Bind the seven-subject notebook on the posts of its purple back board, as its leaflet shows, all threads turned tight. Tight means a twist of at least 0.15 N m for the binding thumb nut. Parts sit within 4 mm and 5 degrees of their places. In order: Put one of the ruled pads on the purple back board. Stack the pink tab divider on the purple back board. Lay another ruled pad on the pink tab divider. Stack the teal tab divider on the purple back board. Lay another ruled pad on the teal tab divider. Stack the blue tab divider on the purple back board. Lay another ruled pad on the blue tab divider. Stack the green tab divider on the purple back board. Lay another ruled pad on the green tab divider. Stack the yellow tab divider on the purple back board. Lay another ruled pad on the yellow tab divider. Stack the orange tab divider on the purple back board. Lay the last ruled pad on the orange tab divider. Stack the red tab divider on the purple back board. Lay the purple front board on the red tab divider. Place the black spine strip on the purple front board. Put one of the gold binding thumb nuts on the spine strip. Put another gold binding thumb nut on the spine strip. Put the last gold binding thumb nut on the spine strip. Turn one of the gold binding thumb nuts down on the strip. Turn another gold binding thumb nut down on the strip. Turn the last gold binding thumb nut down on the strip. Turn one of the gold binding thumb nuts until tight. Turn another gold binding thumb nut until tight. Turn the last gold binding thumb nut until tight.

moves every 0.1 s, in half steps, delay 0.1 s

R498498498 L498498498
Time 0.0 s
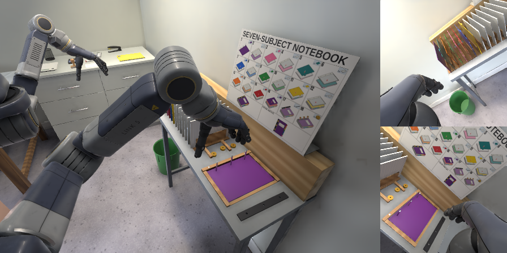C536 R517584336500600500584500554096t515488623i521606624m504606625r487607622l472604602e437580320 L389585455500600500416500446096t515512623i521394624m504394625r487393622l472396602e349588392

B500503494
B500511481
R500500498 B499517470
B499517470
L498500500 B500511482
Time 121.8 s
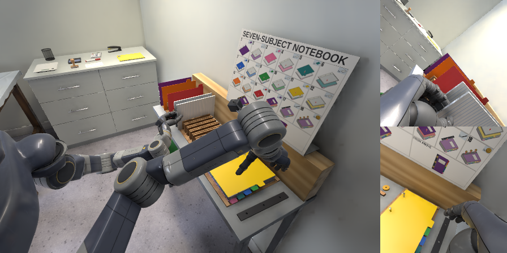C536 R546608340482597514590510543096t515488623i521606624m504606625r487607622l472604602e469598318 L485629439571500571571500429013t515467625i521439626m504439625r487438622l472437609e402666396

hold
Lt500495500i500505500m500504500r500506499l500503500
Lt500494500i500506500m500505500l500504500
Lt500494500i500506500m500505500r500506500l500504500
Lt500495500i500506500m500505500r500505500l500504500
L498496498t500499500i500506500m500505500r500499500l500504500
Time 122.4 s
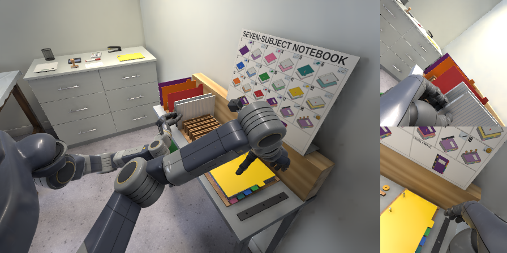C536 R546608340482597514590510543096t515488623i521606624m504606625r487607622l472604602e469598318 L485629439571500571571500429003t515462625i521445626m504445626r487444622l472441609e402666396

L496484499t501491497i500505498m500502499r501502499l500508500e504488509
L496466499t503475489i499513494m501505497r501504498e509480516
L493440496502502500500t506460478i498519490m501508495r501505498e512474521
L492418492503506503500t507456474i498520488m501508495r500504498e513466525
L493406486511510505500t507456474i497522488m500510495r500504498l501502499e508460528
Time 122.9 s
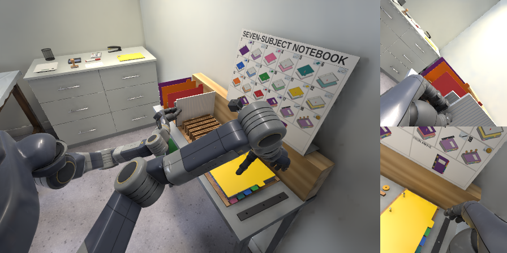C536 R546608340482597514590510543096t515488623i521606624m504606625r487607622l472604602e469598318 L484620439572500569569501428000t515461624i521448626m504447625r488446621l472448609e403662399

L499408477519512506500t506459476i498524487m500512494e504460530
L508430463528512511500i497527487l501501500e501468523
L520456447536508514500i497527486e498478516
L530484431544502516500e507486506
L540504417547498517500e518492500
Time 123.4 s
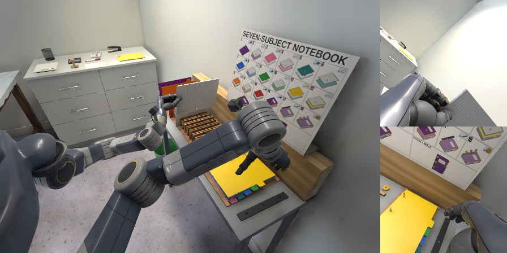C536 R546608340482597514590510543096t515488623i521606624m504606625r487607622l472604602e469598318 L489602427579491561561532427000t516459624i521445626m502448624r488448620l473449609e405652406

L546520408547496517500e529496498
L547528404548496515500e538494496
L547534400548496515500e545494492
L548538396548496515500e550492487
L550540397548496515500i497528485r500501500l499501500e550502479
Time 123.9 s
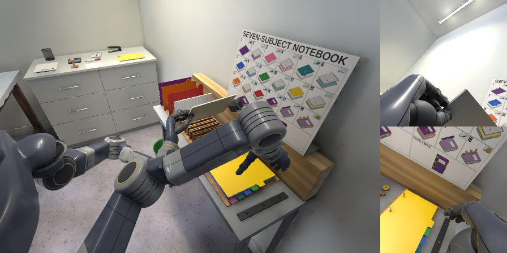C536 R546608340482597514590510543096t515488623i521606624m504606625r487607622l472604602e469598318 L501609403579479558555566449000t516459624i521445626m502448624r488448620l473449609e413651405

L550540397547496517500e546518469
L548542396547494517500
L548542396547496517500
L548540398545496517500
L547540402544496514500
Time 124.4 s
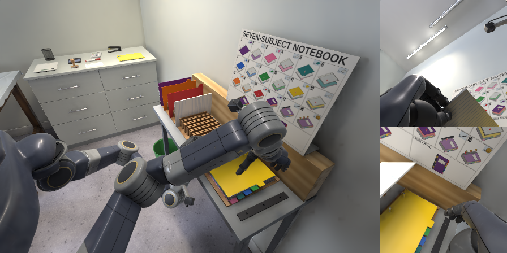C536 R546608340482597514590510543096t515488623i521606624m504606625r487607622l472604602e469598318 L517621372581467549542591492000t516459624i521445626m502448624r487448620l472450609e430652396

L541538411540498513500e547488472
L533534426532498511500
L524524448523498507500t504461477r501502500l500502499
L513516468513498505500
L506508485505500503500
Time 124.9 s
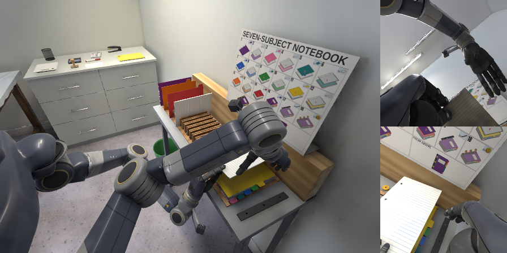C536 R546608339482597514590510543096t515488623i521606624m504606625r487607622l472604602e469598318 L526629355583463542533593517000t516459624i521445626m502448625r488448621l472450609e439651391

hold
hold
hold
L497504497500500502500
L497512495499500504500
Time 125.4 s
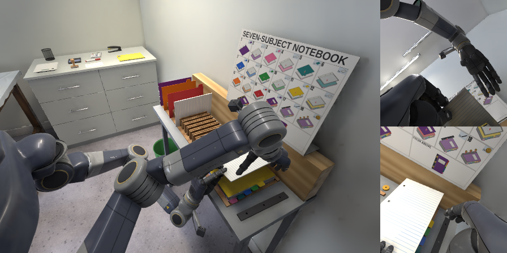C536 R546608340482597514590510543096t515488623i521606624m504606625r487607622l472604602e469598318 L526630353583464542532593518000t516459624i521445626m502448625r488448621l471451609e439651390

L497520495499500506500
L499524496498500508500
L498522498497500505500t503461477i497529484r500503499l502501500
L498518498497500503500
L498512498497500503500
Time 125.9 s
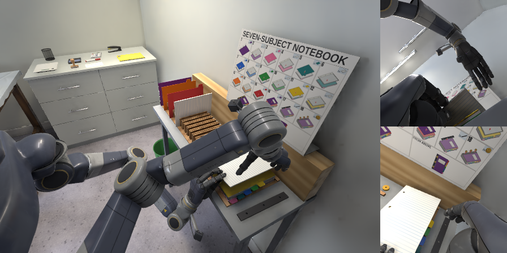C536 R546608340482597514590510543096t515488623i521606624m504606625r487607622l472604602e469598318 L526637353585470543526595515000t516459624i521445626m502448625r488449621l472451609e438654389

L498508498
hold
L498500498500500500500
hold
hold
L498498500495502503500t501464479i498527486m502509495l500501500
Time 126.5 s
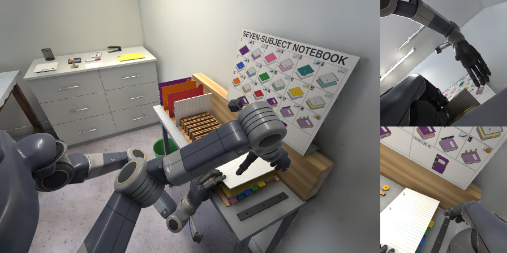C536 R546608340482597514590510543096t515488623i521606624m504606625r487607622l472604602e469598318 L526639353586472543524596514000t516459624i521445626m502448625r488449621l472451609e438655388

L498498500488502508500t499471486i498523490m502507497r500501500
L498498500480504514500t498476489i498520491m502506497
L498498500475504519500t498480491i499518492m502505498r500501500
L496498499473504519500t498482493i498516493m501503499r500501500e491506504
L498500500473506519500t497483494i498514494m501502500
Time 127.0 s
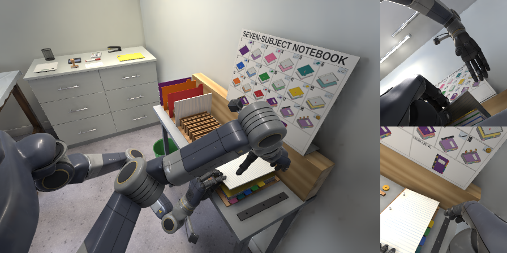C536 R546608339482597514590510543096t515488623i521606624m504606625r487607622l472604602e469598318 L526639353589487544515599499000t515461625i522447626m504448625r487448622l472451609e435657389

L500500500475504521500t498484494i500512495
L498500502475504519500t499484494m500501499
L498500502478504515500t499484495i499510496
L498498500485502511500t499485495i500509497
L498500500493502505500i500508497m500501500
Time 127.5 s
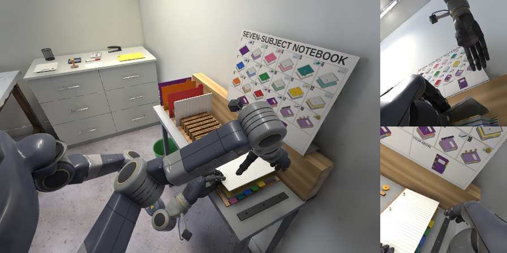C536 R546608339482597514590510543096t515488623i521606624m504606625r487607622l472604602e469598318 L526640353591515540496596474000t513463625i521449625m504447625r487448622l471450609e432659389

hold
L498500500498500500500t500484495i499507497
hold
L496500499t500488497i500505498l501501500
L483498492t500496499i500502499m500501500r500501500
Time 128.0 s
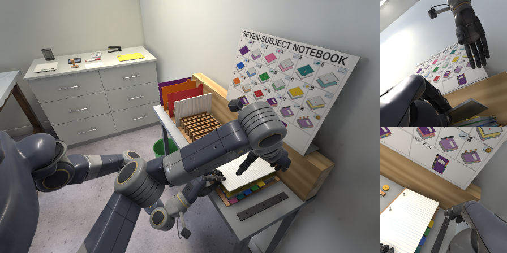C536 R546608339482597514590510543096t515488623i521606624m504606625r487607622l472604602e469598318 L526640353590517539494596472000t513463625i520449625m504447626r487447622l471450610e432659389

L468498489t500501500i500499500m500499500r500499500l500499500
L450492503495500497500t500502500i500498500m500498500r500498500l500498500e474506515
L438488527491498494500t500503500i500497500m500496500r500497500l499495500e457504527
L436488557486496489500t500505499i500493500m500494500r500493500l500493500e439504535
L437490580481494485500t501503499i500493500r500494499l500490500e423502540
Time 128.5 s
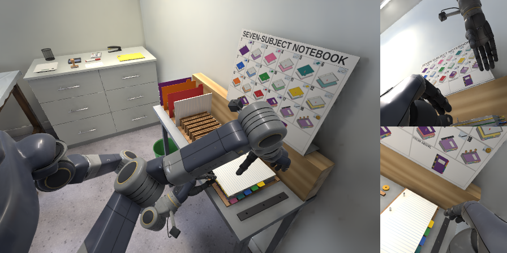C536 R546608339482597514590510543096t515488623i521606624m504606625r487607622l472604602e469598318 L516639354591516539496595468004t513465626i521447625m504445626r487445623l472448610e426661392

L441490595477494484500t501501499l500494500e415498540
L447490607473494482500t501499499l500495500e410494537
L448490613473492482500e407490530
L446490613473492482500t501499500e408486524
L446490613471492481500r500501500e410486516
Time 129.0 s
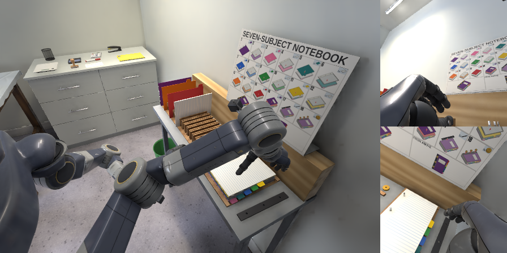C536 R546608340482597514590510543096t515488623i521606624m504606625r487607622l472604602e469598318 L500637382591511541513585448012t514467624i521440625m504440626r487439622l472438610e402660402

L448490611471492481500e414484509
L448490611473492482500e418484502
L446492611473492482500e421484496
L446492611471492481500e428484492
L446490611471492481500e434492483
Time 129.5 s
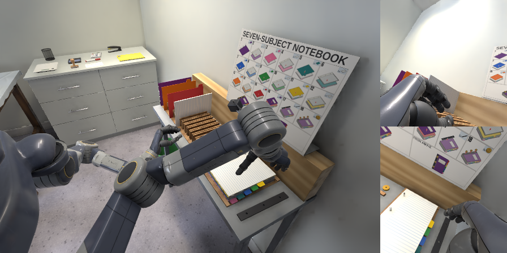C536 R546608340482597514590510543096t515488623i521606624m504606625r487607622l472604602e469598318 L483634417589505545533561428011t515467624i521440625m504440626r487440622l472438610e373654403

L446490611473492482500e442524458
L446490611473492482500e459556435
L446490611471492481500e485568431
L446490611473492482500e507560444
L446490611473492482500e523546462
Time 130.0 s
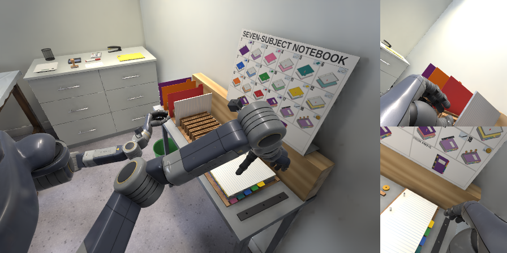C536 R546608340482597514590510543096t515488623i521606624m504606625r487607622l472604602e469598318 L467632449586501551548533418011t515467624i521440625m504440626r487440622l472438610e365666388

L448490609473492484500e533530483
L454492602475492484500e527504508
L465494592477492484500e511480531
L481494574482494490500
L500494553489496493500
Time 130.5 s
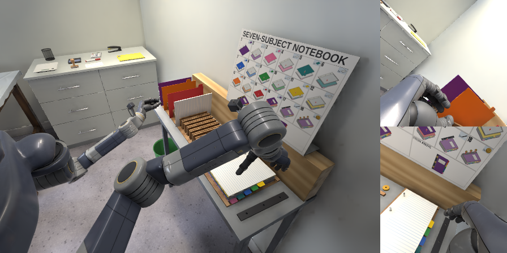C536 R546608340482597514590510543096t515488623i521606624m504606625r487607622l472604602e469598318 L455630475583499556556507417011t515467624i521440625m504440626r487440622l472438610e368667389

L517496533495498497500
L529498519
L528498511e522486519
L525498508
L518498504
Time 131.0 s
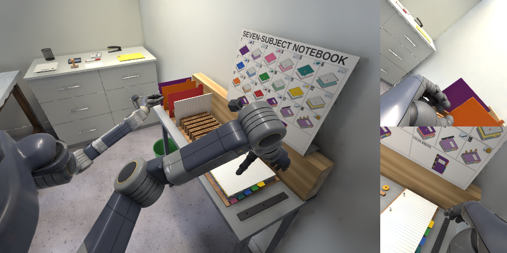C536 R546608340482597514590510543096t515488623i521606624m504606625r487607622l472604602e469598318 L460629485582500557557500418011t515467624i521440625m504440626r487440622l472438610e374662397

L510498502
L504498501
L500498498
hold
hold
hold
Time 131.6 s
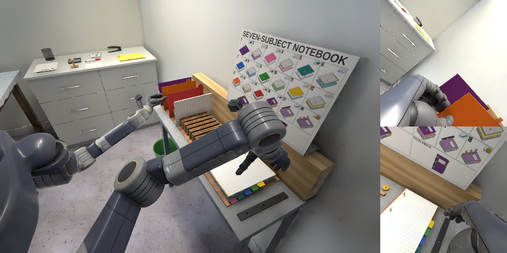C536 R546608340482597514590510543096t515488623i521606624m504606625r487607622l472604602e469598318 L462629486582500557557500418011t515467624i521440625m504440626r487440622l472438610e376662397

hold
Lt500495500i500504500m500506499r500505500l500507500
hold
Lt500495500i500505500m500506500r501506500l501507499
Lt500495500i500505500m500505500r501506500l501504499
Lt500495500i500505500r500504500
Lt500493498i500503499m500502499r500505500l500504500
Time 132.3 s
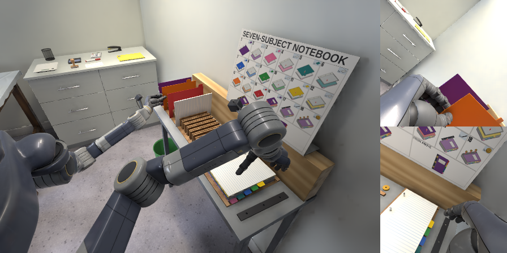C536 R546608340482597514590510543096t515488623i521606624m504606625r487607622l472604602e469598318 L462629486582500557557500418000t515461625i521446626m504447626r488447622l473446609e376662397

Lt502477490i499510495m500505497r500504498
Lt505464479i499517490m501509494r501507497
L498490498t506461475i499520489m501511493r502508496
L497474497t506462476i499521489m501513493l500501500
L493448496
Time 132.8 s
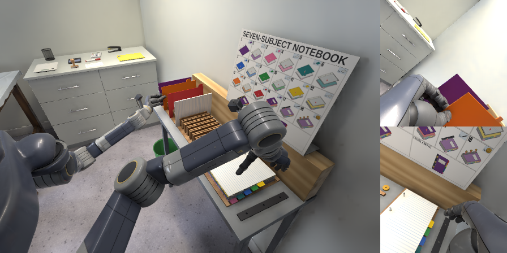C536 R546609340482597513590510543096t515488623i521606624m504606625r487607622l472604602e469598318 L462627487582500557557500418000t515458623i520448624m506448625r488448622l473450609e376660398

L491420496t505462478e492454533
L493398494502500500500e491436541
L495382493504502501500e495426542
L496376491508502502500t504462477r500504498e499424539
L498378489511502505500e501426533
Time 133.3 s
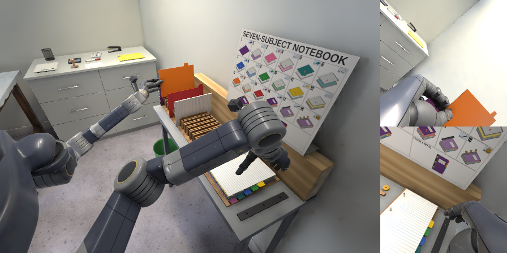C536 R546608340482597514590510543096t515488623i521606624m504606625r487607622l472604602e469598318 L460603486582499557557503418000t517458624i522447625m508449625r489451621l473450609e374647406

L505396479517500506500e505442524
L513426460524500510500e508470512
L524460440534500512500e506502501
L532492421542498514500e508532492
L539514408547498517500e512554484
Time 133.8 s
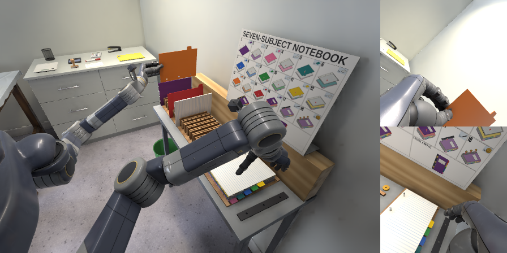C536 R546608340482597514590510543096t515488623i521606624m504606625r487607622l472604602e469598318 L464583475583495556555527421000t517458624i522447625m508449625r488452621l473450609e374635411

L545522400553500518500e513560478
L548528398553500518500e513554478
L546528396553498518500e513548478
L546528396553498518500i497522489m497512493e512540482
L548530398553500518500e509526488
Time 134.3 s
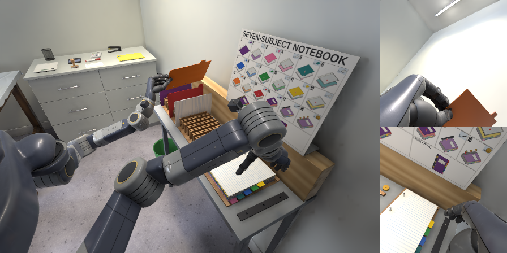C536 R546608340482597514590510543096t515488623i521606624m504606625r487607622l472604602e469598318 L479590446584483552545574450000t517458624i522447625m506449625r488452621l473450609e378651405

L548532396548500515500e512516494
L549536394542500514500i498524487m502507496
L551540395534500512500
L553544395526500510500e542516497
L553546393521500507500t503464478i499525487e550516495
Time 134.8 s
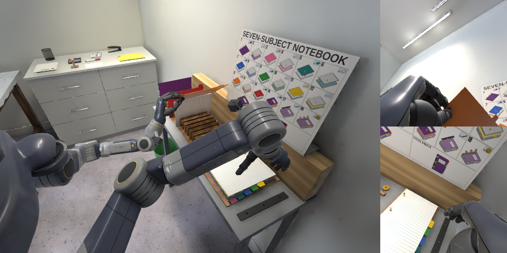C536 R546608340482597514590510543096t515488623i521606624m504606625r487607622l472604602e469598318 L492599420586477546535591479000t517457623i520446625m502450624r488453620l473450609e382655404

L552546391517500506500e558520491
L552548391515500506500
L553548393515502506500
L553548393517502506500
L551548393517500506500
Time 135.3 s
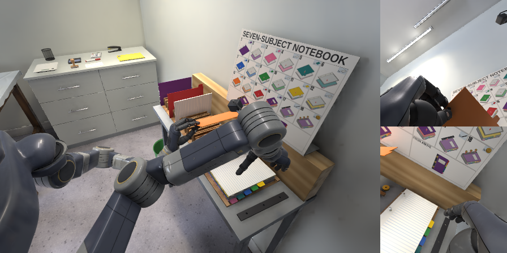C536 R546608340482597514590510543096t515488623i521606624m504606625r487607622l472604602e469598318 L507613391587476542529595494000t517457623i520446625m502450624r488453620l473450609e398661401

L551548393515500506500t502464478m502508496r500501500
L551546393515500506500
L547544400515500506500
L540538413513500505500
L532530431511500505500t501464478m502509495r501503499
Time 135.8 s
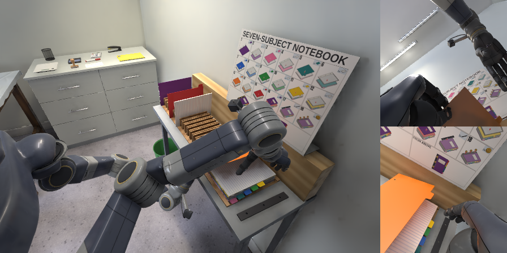C536 R546608340482597514590510543096t515488623i521606624m504606625r487607622l472604602e469598318 L522626362589475539524597508000t517457623i520446625m503449625r488452621l473450609e418666392

L521520453507500504500
L510510474504500501500
L503502488
hold
hold
